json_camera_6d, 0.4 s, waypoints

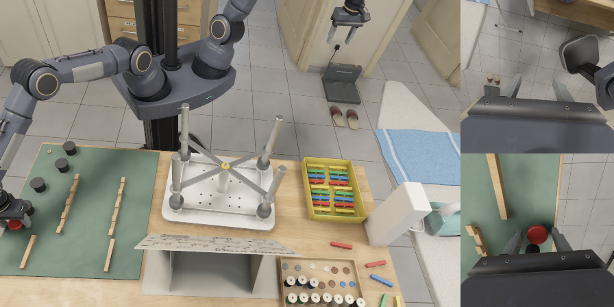R -674 220 1033, -12 60 79, -99 -2 -14, 60. L 414 -433 1257, -12 60 79, -98 3 -18, 65. Base. Camera 1061, 13 -60 -79
{"right": {"position": [-0.674, 0.220, 1.033], "rotation": [0.070, 0.799, -0.597, -0.990, -0.018, -0.141], "gripper": 0.060}, "left": {"position": [0.414, -0.433, 1.257], "rotation": [0.129, 0.797, -0.590, -0.984, 0.029, -0.177], "gripper": 0.065}, "base": [0.000, 0.000, 0.000]}

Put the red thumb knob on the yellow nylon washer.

{"right": {"position": [-0.673, 0.220, 1.033], "rotation": [0.071, 0.798, -0.599, -0.990, -0.017, -0.139], "gripper": 0.025}, "left": {"position": [0.414, -0.433, 1.257], "rotation": [0.129, 0.797, -0.590, -0.984, 0.028, -0.177], "gripper": 0.065}, "base": [0.000, 0.000, 0.000]}
